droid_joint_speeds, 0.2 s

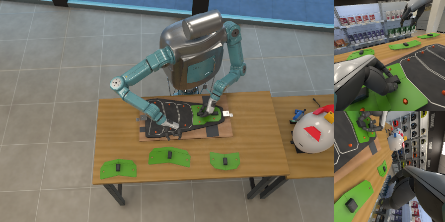R joints -9 73 15 121 80 -44 -51, 468 -369 1007, 55 -17 -82, 43 90 10, 30, tips 15 16 124, 15 77 125, 6 44 74. L joints 28 11 -56 115 22 -68 53, 352 -110 897, -22 -50 -84, -91 41 -1, 9, tips 16 -29 124, 16 -62 125, 7 -45 63. Torso joints 324. Base. Camera 1078 -681 2601, -44 20 -88, 45 89 -2

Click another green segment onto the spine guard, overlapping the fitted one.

[0.02, 0.01, -0.03, -0.02, 0.02, 0.01, -0.01, 0.69, 0.000, 0.000, 0.000, 0.000, 0.000, 0.000, 0.000, 0.000, 0.000, -0.04, 0.01, -0.02, -0.10, -0.02, 0.12, -0.04, 1.00, 0.000, 0.000, 0.000, 0.000, 0.000, 0.000, 0.000, 0.000, 0.000, -0.001, 0.000, 0.000, 0.00]
